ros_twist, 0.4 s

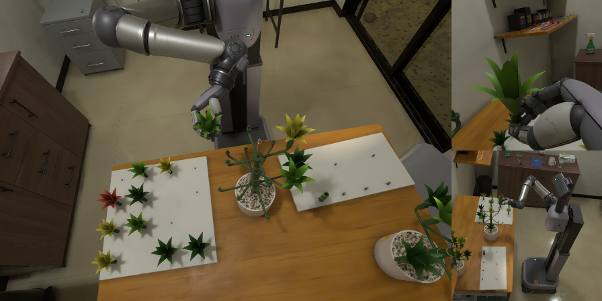R 532 -140 356, 85 7 -52, 10 -99 4, 6, tips 13 30 104, 19 49 105, 5 48 105, -8 36 47. Base. Camera 826 -106 807, -48 -1 -88, 13 99 -9

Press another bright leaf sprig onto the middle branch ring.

twist: {linear: {x: -0.083, y: 0.197, z: 0.057}, angular: {x: -0.05, y: 0.01, z: 0.39}}
gripper: {position: 0.000}
thumb: {thumb_x: 0.000, thumb_y: 0.000, thumb_z: 0.000}
index: {index_x: 0.000, index_y: 0.000, index_z: 0.000}
middle: {middle_x: 0.000, middle_y: 0.000, middle_z: 0.000}
ring: {ring_x: 0.000, ring_y: 0.000, ring_z: 0.000}
cmd_vel: {linear: {x: 0.000, y: 0.000}, angular: {z: 0.000}}
